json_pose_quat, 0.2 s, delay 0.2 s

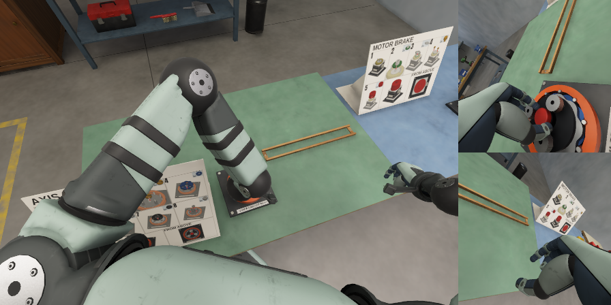R 421 -382 172, 1 0 -100, 98 -18 1, 20, tips 12 16 104, 13 62 105, 5 36 62, -8 34 55. L 390 7 76, -1 0 -100, -100 0 1, 16, tips 14 -20 104, 13 -60 105, 5 -38 52, -9 -36 47. Base. Head 12 60. Camera 120 11 717, 49 10 -87, 21 -98 0
{"right": {"position": [0.421, -0.382, 0.172], "rotation": [0.003, 0.767, 0.642, 0.004], "gripper": 0.020, "thumb": [0.012, 0.016, 0.104], "index": [0.013, 0.062, 0.105], "middle": [0.005, 0.036, 0.062], "ring": [-0.008, 0.034, 0.055]}, "left": {"position": [0.390, 0.007, 0.076], "rotation": [0.004, 0.707, -0.707, -0.002], "gripper": 0.016, "thumb": [0.014, -0.020, 0.104], "index": [0.013, -0.060, 0.105], "middle": [0.005, -0.038, 0.052], "ring": [-0.009, -0.036, 0.047]}, "base": [0.000, 0.000, 0.000], "head": [0.209, 1.048]}

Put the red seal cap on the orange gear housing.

{"right": {"gripper": 0.021, "thumb": [0.013, 0.016, 0.104], "index": [0.013, 0.061, 0.105]}, "left": {"position": [0.389, 0.008, 0.090], "gripper": 0.020, "thumb": [0.013, -0.017, 0.104], "middle": [0.005, -0.038, 0.053], "ring": [-0.009, -0.035, 0.047]}, "head": [0.207, 1.048]}
